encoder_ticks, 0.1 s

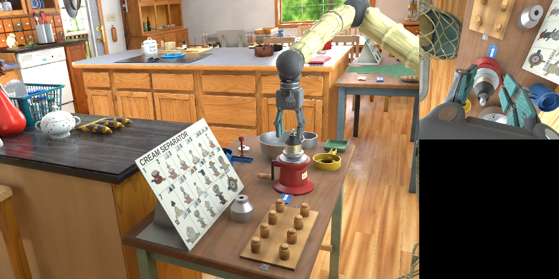R joints 125 29 67 119 -65 -73 -13, 584 1 234, 0 0 -100, 100 4 0, 56. Torso joints 527. Base. Camera 206 1205 668, 47 -82 -34, -88 -48 -7
3469,2382,2809,3396,1310,1217,1897,56,527,0,0,2048

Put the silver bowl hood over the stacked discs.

3446,2318,2813,3373,1301,1244,1935,60,527,0,0,2048
